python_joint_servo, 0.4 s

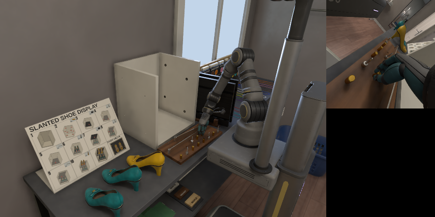R joints 40 33 13 125 36 47 -148, 330 -40 37, 0 0 -100, 1 100 0, 4, tips 13 31 105, 20 47 106, 5 48 105. Torso joints 574. Base. Camera -232 986 773, 58 -68 -45, -76 -65 2
arm.servo_j([0.690, 0.569, 0.221, 2.190, 0.630, 0.821, -2.581])
arm.gripper.move(0.004)
arm.move_thumb(0.013, 0.031, 0.105)
arm.move_index(0.020, 0.047, 0.106)
arm.move_middle(0.005, 0.048, 0.105)
torso.move(0.574)
base.move(0.000, 0.000, 0.000)

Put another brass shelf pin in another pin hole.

arm.servo_j([0.668, 0.449, 0.227, 2.202, 0.623, 0.864, -2.493])
arm.gripper.move(0.001)
arm.move_thumb(0.014, 0.039, 0.102)
arm.move_index(0.020, 0.043, 0.104)
arm.move_middle(0.005, 0.044, 0.104)
